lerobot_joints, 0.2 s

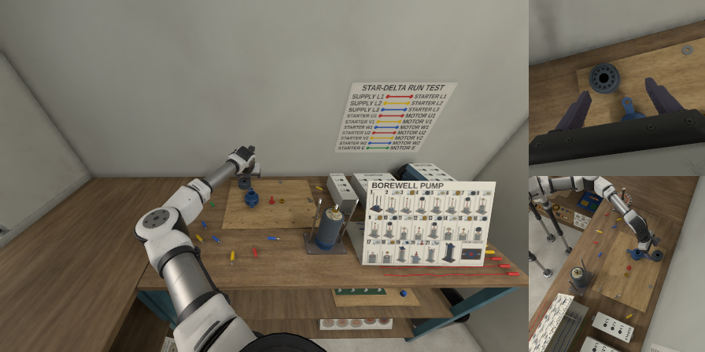R joints -62 88 89 79 112 62 -36, 918 264 108, 55 15 -82, 24 -97 -1, 86. Torso joints 640. Base. Camera 255 21 627, 78 19 -59, 24 -97 0
{"j1.pos": -62.0, "j2.pos": 87.8, "j3.pos": 88.7, "j4.pos": 78.8, "j5.pos": 112.4, "j6.pos": 61.7, "j7.pos": -35.7, "grip.pos": 78, "t1.pos": 639.9, "forward.pos": 0.0, "left.pos": 0.0, "turn_left.pos": 0.0}

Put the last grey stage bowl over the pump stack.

{"j1.pos": -58.9, "j2.pos": 85.4, "j3.pos": 89.1, "j4.pos": 68.4, "j5.pos": 111.2, "j6.pos": 57.6, "j7.pos": -28.6, "grip.pos": 78, "t1.pos": 639.9, "forward.pos": -0.2, "left.pos": -0.1, "turn_left.pos": 0.0}
